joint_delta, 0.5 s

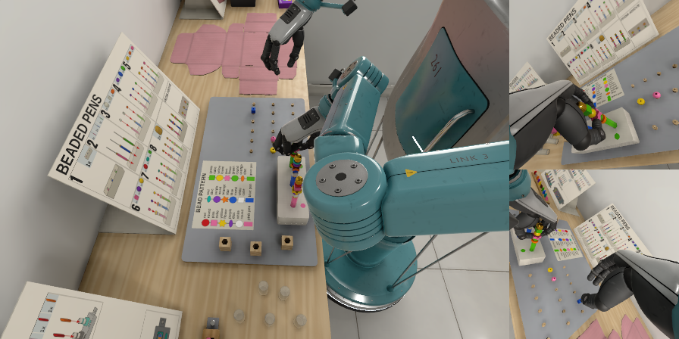R joints 95 71 -102 138 54 -54 48, 390 -209 212, 0 0 -100, 87 50 0, 27, tips 15 26 124, 23 68 126, 6 68 125. L joints 75 5 -103 113 37 -108 127, 361 -11 117, 0 0 -100, -95 -32 0, 7, tips 16 -31 107, 19 -61 108, 6 -45 63. Torso joints 359. Base. Camera 438 398 660, 2 -55 -84, -100 -3 -1

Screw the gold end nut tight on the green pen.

R500500500500500500500501t500500500i500500500m500500500 L500498500497501499500513t500510500i498491499m500501505
